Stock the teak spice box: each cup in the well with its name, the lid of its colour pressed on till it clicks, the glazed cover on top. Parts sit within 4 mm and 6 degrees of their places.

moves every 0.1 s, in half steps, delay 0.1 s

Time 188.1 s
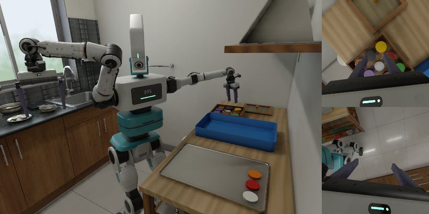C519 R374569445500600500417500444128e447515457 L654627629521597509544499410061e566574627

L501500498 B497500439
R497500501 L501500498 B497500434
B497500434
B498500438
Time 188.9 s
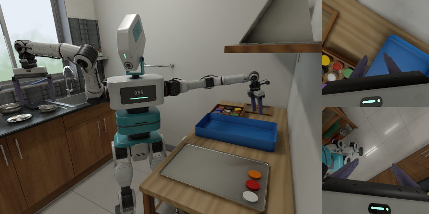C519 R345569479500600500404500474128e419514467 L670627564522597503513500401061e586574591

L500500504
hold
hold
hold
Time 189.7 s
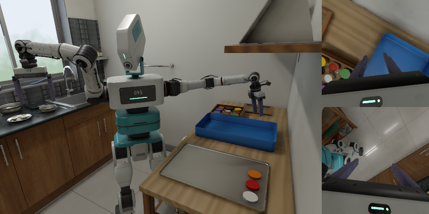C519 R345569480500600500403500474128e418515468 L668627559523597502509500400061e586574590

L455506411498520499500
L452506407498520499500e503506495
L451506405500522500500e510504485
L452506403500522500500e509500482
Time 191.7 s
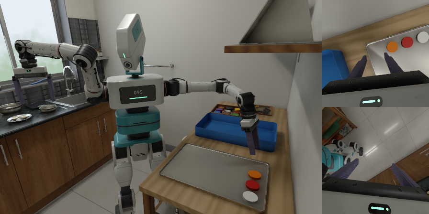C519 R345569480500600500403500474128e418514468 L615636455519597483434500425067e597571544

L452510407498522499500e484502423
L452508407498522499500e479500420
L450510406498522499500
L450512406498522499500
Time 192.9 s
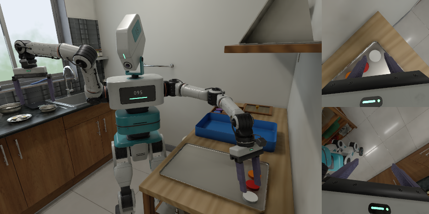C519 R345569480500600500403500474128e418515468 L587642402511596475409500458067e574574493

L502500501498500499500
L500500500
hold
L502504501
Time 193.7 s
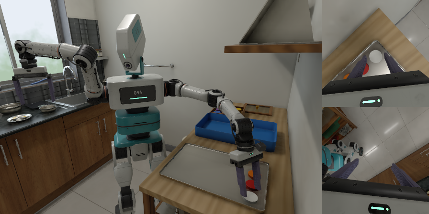C519 R345569480500600500403500474128e418515468 L588650402512596475409500458067e574578494

L500526500
L500510500
hold
hold
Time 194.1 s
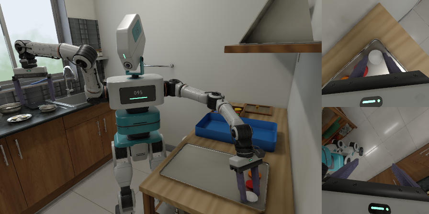C519 R345569480500600500403500474128e418515468 L588654402512596475409500458055e573579493

hold
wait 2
L500466504500496500500
L505436513500492500500
L519438547500484500500
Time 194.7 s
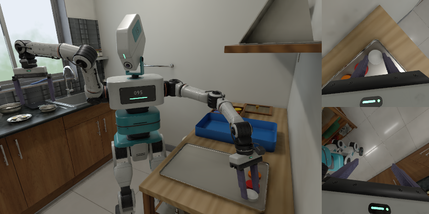C519 R345569479500600500403500474128e418515468 L588649402513596475410500456055e574578494

L532458580500476500500
L541474598501472503500
L543484604501470503500
L544488604502470501500
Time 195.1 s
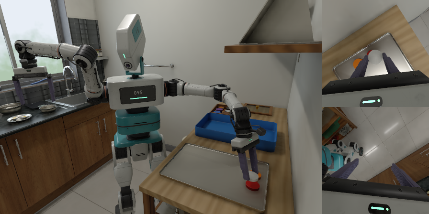C519 R345569480500600500403500474128e418515468 L595640420517596477420500440055e586572508

L545490603502472501500
L545490603502472501500
L545488603502470501500
L545488603502470501500
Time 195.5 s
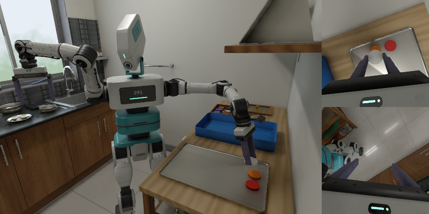C519 R345569480500600500403500474128e418515468 L605637443521596481435499424055e595571528

L545488603502472501500
L543488604502472501500
L541488603502472501500
L540490604502472501500
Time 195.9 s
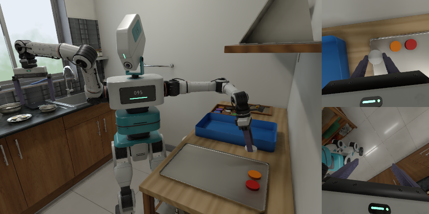C519 R345569480500600500403500474128e418515468 L615634469525596487456499410055e597571553

L539490606502472501500
L537490605500470500500
L535494606500470500500
Re502500501 L532496607502472501500e478512576
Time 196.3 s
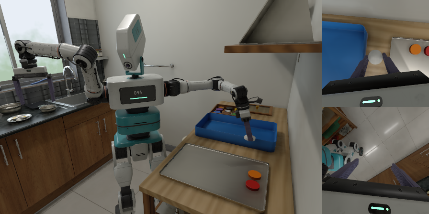C519 R345569480500600500403500474128e418515468 L624632492527596492477499403055e594572572

L530498606502472501500e473516573
L527500607500472500500e468512574
L524500610502472501500e465512567
L522500609502472501500
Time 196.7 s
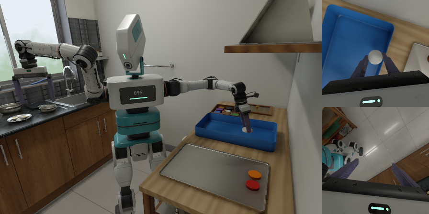C519 R345569480500600500403500474128e418514468 L630632517528596499498499400055e587575588

L520500608500472500500
L518500612503470499500
L517500611503470499500e456510552
L515500610500472500500e453514550
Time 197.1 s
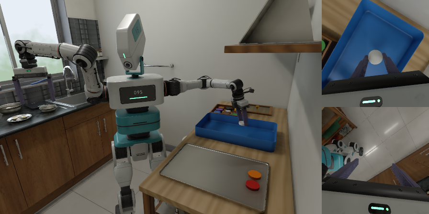C519 R345569480500600500403500474128e418514468 L634632541527596505520499402055e577577602

L512500611500472500500e453508546
L510500612502472501500e452504543
L508500611502472501500e455504536
L506500610500472500500e458504531
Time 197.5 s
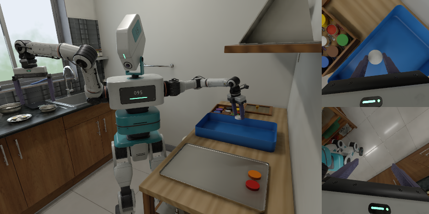C519 R345569480500600500403500474128e418515468 L636632563525596510538499408055e569578609

L505500612500472500500e460504527
L505498612501472498500e461500525
L505500612503470499500e468498520
L505500612502470501500e475498514
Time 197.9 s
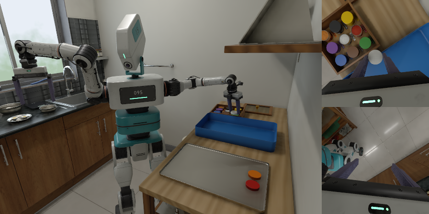C519 R345569480500600500403500474128e418515468 L637632588523596515558499418055e559579616

L506500610500472500500e476498513
L506500610501472498500e482498509
L505500607503472499500e490492506
L507500595502476501500e499490502
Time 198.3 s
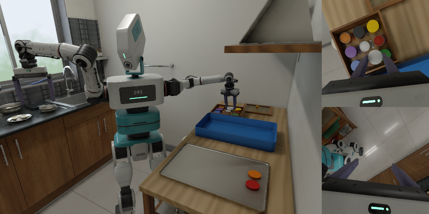C519 R345569480500600500403500474128e418515468 L638632615518596520576499435055e554578619

L508498575500482500500e505496498
L506498543501490498500
L503500513503496499500
L500500500
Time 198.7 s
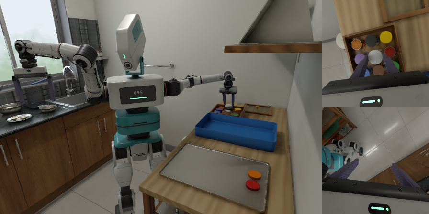C519 R345569480500600500403500474128e418515468 L639632626516596522582499442055e554578619

hold
L500504500
L498530504
L496554504
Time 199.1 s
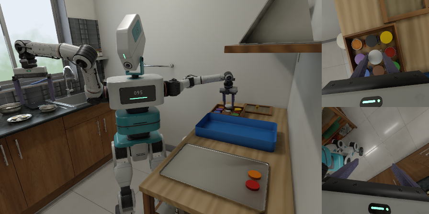C519 R345569480500600500403500474128e418515468 L639635626516596522582500443055e554578619

L497556501
L500546500e496526498
L502536501
L501530503
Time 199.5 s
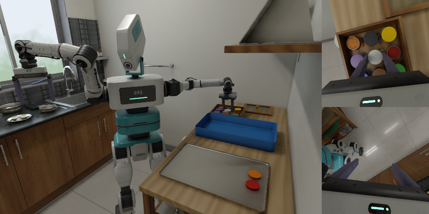C519 R345569480500600500403500474128e418515468 L639644626516596522582500442055e553582619

L501530503
L501532503
L501532503
hold
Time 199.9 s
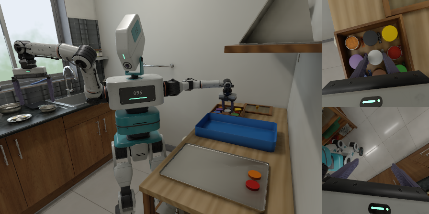C519 R345570479500600500403500474128e418515468 L639646626516596523582500442056e553584618

L500510500
L500500500
L500492500
L498484499
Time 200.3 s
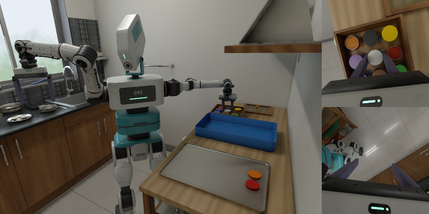C519 R345569480500600500403500474128e418515468 L639646626516596523582500442055e553583619

L499484497
L500492500
hold
hold
hold
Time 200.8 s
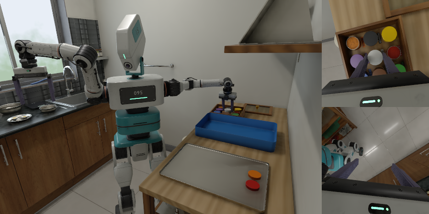C519 R345569480500600500403500474128e418515468 L639644626516596522582500442055e553582619

hold
L499500502
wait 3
L500508500
L498516499500500500510
L500512500500500500506
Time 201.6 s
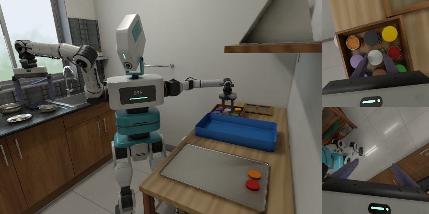C519 R345569480500600500403500474128e418515468 L639645627516596522582500442055e553582619

L500504500
hold
hold
hold
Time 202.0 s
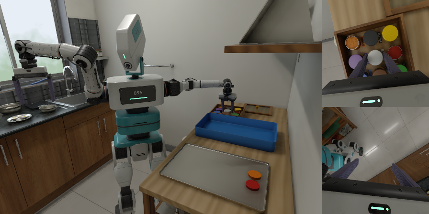C519 R345569480500600500403500474128e418515468 L638646627516596522582500442061e553583619

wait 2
L500466500e497494501
L500434496500502500500e499482502
L497426470500508500500
L494436439500512500506
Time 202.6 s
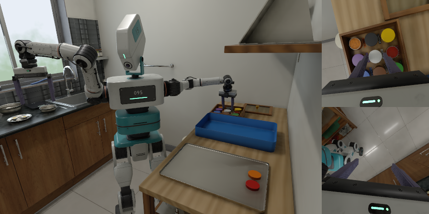C519 R345569480500600500403500474128e418515468 L638637625516596522581500441061e553581619

L494464412500514500500
L495492397500514500500e515504492
L497502389500514500500e521510488
L499502388500514500500e530502484
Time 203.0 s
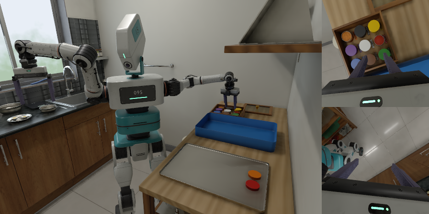C519 R345569480500600500403500474128e418514468 L637630605519596520574499433067e554578619

L499504390499512502500e537502478
L497504389499514502500e542502474
L498502387497514501500e544502470
L497502389497514501500e549498464
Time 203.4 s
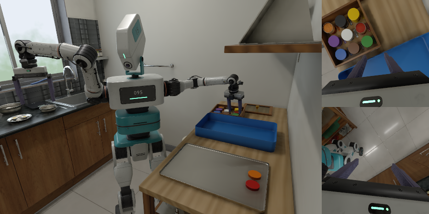C519 R345569480500600500403500474128e418514468 L637631580521596519567500425067e562578614

L494502390500514500500e547496463
L494502390500514500500e551494456
L492502389500514500500e551494451
L490504388499514502500e552492445
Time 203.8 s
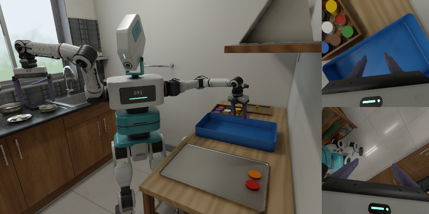C519 R345569480500600500403500474128e418515468 L635631553523596516557500418067e576577602

L488502389497514501500e550492440
L487502391498514499500e546492438
L485502390498514499500e543492432
L481502390500514500500e541494426
